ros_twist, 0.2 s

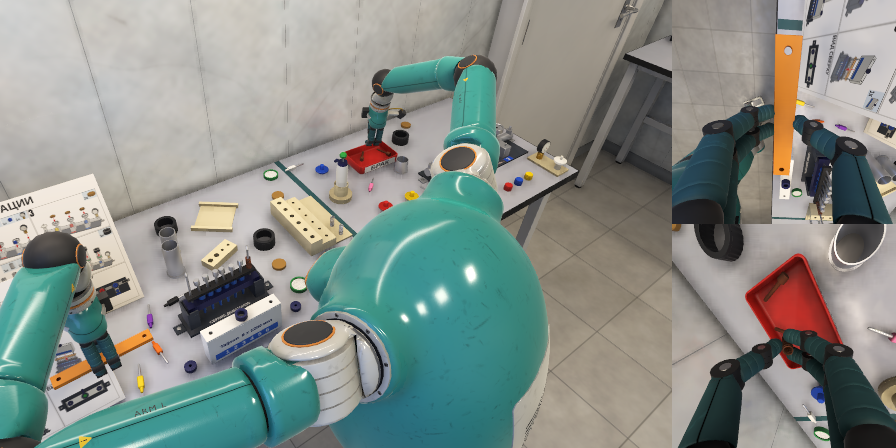R 455 -670 86, 22 -22 -95, -60 74 -31, 1, tips 0 -10 145, 12 8 147, -12 9 146. L 402 323 194, 0 0 -100, 94 -34 0, 17, tips 0 17 145, 12 -16 146, -12 -16 146. Base. Camera -146 509 924, 38 -63 -67, -84 -55 4

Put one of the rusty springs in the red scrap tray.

right_twist: {linear: {x: -0.010, y: -0.050, z: -0.107}, angular: {x: 0.00, y: 0.00, z: 0.00}}
right_gripper: {position: 0.000}
right_thumb: {thumb_x: 0.000, thumb_y: 0.000, thumb_z: 0.000}
right_index: {index_x: 0.000, index_y: 0.000, index_z: 0.000}
right_middle: {middle_x: 0.000, middle_y: 0.000, middle_z: 0.000}
left_twist: {linear: {x: 0.000, y: 0.000, z: 0.000}, angular: {x: 0.00, y: 0.00, z: 0.00}}
left_gripper: {position: 0.002}
left_thumb: {thumb_x: 0.000, thumb_y: 0.000, thumb_z: 0.000}
left_index: {index_x: 0.000, index_y: 0.000, index_z: 0.000}
left_middle: {middle_x: 0.000, middle_y: 0.000, middle_z: 0.000}
cmd_vel: {linear: {x: 0.000, y: 0.000}, angular: {z: 0.00}}
